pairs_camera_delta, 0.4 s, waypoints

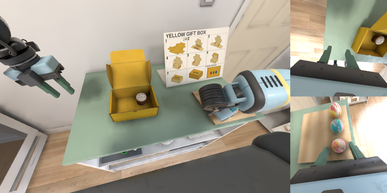R 350 72 473, 63 33 70, 30 73 -61, 65. L -296 -15 360, 14 61 78, 97 -24 1, 44. Base. Head -12 50. Camera 452, 0 -64 -77

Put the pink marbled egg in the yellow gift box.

R: position x=+9 y=+5 z=+10 rotation rx=+0.4 ry=-0.2 rz=-0.3 grip=-5 | L: position x=+0 y=+0 z=+0 | base forward=+0 left=+0 turn_left=+0.0 | head pan=-0.2 tilt=-0.1
